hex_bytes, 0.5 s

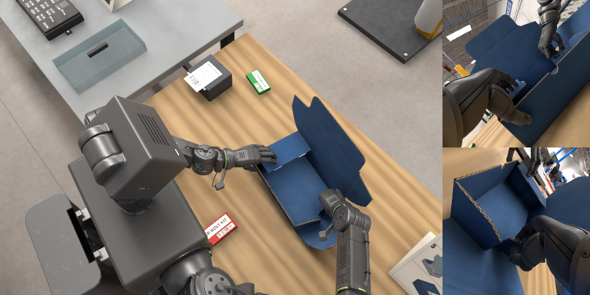R 269 1188 374, 17 98 7, -39 0 92, 0, tips 14 30 90, 17 41 90, 6 38 52, -9 36 47, -18 35 42. L 86 1156 502, 59 81 9, -79 59 -13, 61, tips 12 -2 105, 18 -76 106, 3 -74 105, -10 -73 102, -23 -74 92. Base. Camera 2034, -4 90 44, 100 4 0

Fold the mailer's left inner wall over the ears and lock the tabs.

800800800800800800FFF80080080080080080080080080080080080080080080080683086D3CC82C87966D8027B27FA7FE8358008048217FD80081480080182F802800800800
